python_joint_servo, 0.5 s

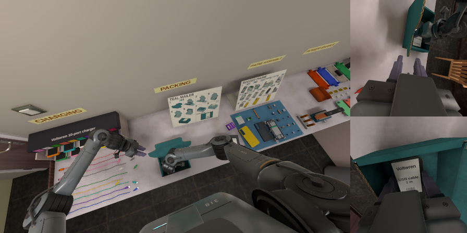R joints 27 7 -95 71 -46 -52 48, 203 25 877, 0 0 -100, 100 -6 0, 64. L joints 35 38 -58 81 -81 -2 31, 341 156 1049, -37 -48 -79, -92 6 39, 30. Torso joints 741. Base. Head -20 69. Camera 213 -19 1848, 34 -12 -93, -34 -94 0
right.servo_j([0.479, 0.123, -1.654, 1.234, -0.811, -0.901, 0.840])
right.gripper.move(0.064)
left.servo_j([0.603, 0.662, -1.015, 1.420, -1.410, -0.031, 0.533])
left.gripper.move(0.030)
torso.move(0.741)
base.move(0.000, 0.000, 0.000)
head.move(-0.350, 1.200)

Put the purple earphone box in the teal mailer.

right.servo_j([0.434, 0.218, -1.467, 1.530, -1.171, -1.075, 1.068])
right.gripper.move(0.076)
